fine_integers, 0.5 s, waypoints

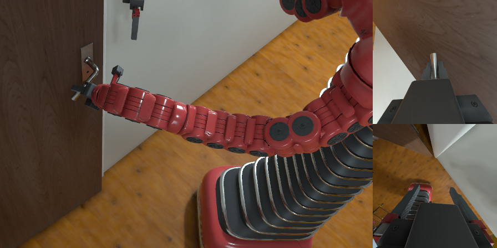R 646 -230 1061, 0 0 -100, 0 -100 0, 80. L 802 -37 963, 52 -59 -62, 78 2 63, 16. Camera 685 772 2009, -16 -55 -82, -99 4 17
64593,-23025,106082,-31409,0,52,8000,80162,-3736,96290,17426,14139,470,1609

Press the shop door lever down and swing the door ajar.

64547,-23014,106110,-31412,1,4,8000,75741,5630,97774,19378,10889,3136,14
